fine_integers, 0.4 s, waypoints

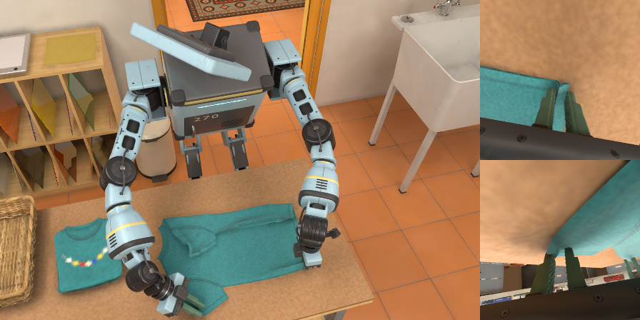R 740 -217 817, 34 64 -68, -88 47 0, 16. L 680 142 814, -1 0 -100, 99 -11 -1, 15. Base. Camera 1260 -228 2048, -64 17 -75, 26 97 0
73978,-21659,81739,-12244,20512,5332,1604,67963,14223,81423,-23305,-20963,44,1539,0,0,0

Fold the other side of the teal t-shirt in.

73353,-21347,81352,-12345,20614,5378,845,67443,14325,81238,-23307,-20971,50,761,0,4,1
